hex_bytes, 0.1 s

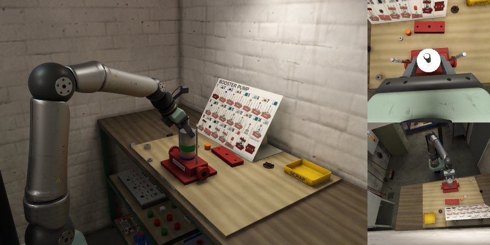R 7 420 1016, 49 82 31, 53 0 -85, 57. Base. Camera 597, 0 35 94, 100 1 0

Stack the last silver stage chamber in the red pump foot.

8008008008008008005E5800800800
